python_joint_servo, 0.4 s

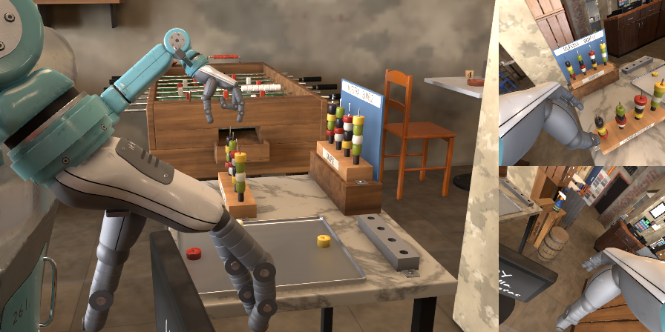R joints 162 79 -89 117 100 -103 39, 431 -369 231, 0 0 -100, 100 0 0, 96, tips 15 -12 123, 21 106 124, 4 106 125. L joints 103 84 -44 75 100 -92 7, 508 537 175, 3 -37 -93, -100 -7 0, 38, tips 15 -10 124, 15 -82 126, 6 -43 70. Torso joints 121. Base. Camera 456 -692 447, 9 95 -31, 100 -9 -1
right.servo_j([2.824, 1.380, -1.560, 2.035, 1.750, -1.802, 0.676])
right.gripper.move(0.096)
right.move_thumb(0.015, -0.012, 0.123)
right.move_index(0.021, 0.106, 0.124)
right.move_middle(0.004, 0.106, 0.125)
left.servo_j([1.796, 1.459, -0.762, 1.309, 1.745, -1.609, 0.115])
left.gripper.move(0.038)
left.move_thumb(0.015, -0.010, 0.124)
left.move_index(0.015, -0.082, 0.126)
left.move_middle(0.006, -0.043, 0.070)
torso.move(0.121)
base.move(0.000, 0.000, 0.000)

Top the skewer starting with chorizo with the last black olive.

left.servo_j([2.109, 1.295, -0.688, 0.948, 1.465, -1.928, -0.081])
left.gripper.move(0.047)
left.move_thumb(0.016, -0.004, 0.124)
left.move_index(0.015, -0.089, 0.126)
left.move_middle(0.006, -0.043, 0.074)
